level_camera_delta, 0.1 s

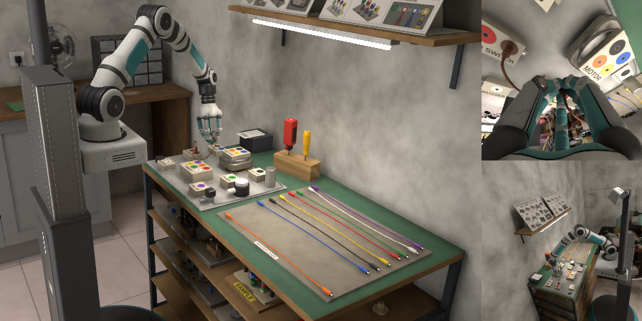R -103 690 1898, 11 96 -27, 32 -29 -90, 6, tips 0 -9 146, 10 -3 146, 7 9 147, -7 9 147, -10 -3 147. Base. Camera 817, 1 38 92, 100 -2 0

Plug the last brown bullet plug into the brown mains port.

R505501559500486498525t500528479i464512464m475469465r525468464l539513463 B500500500
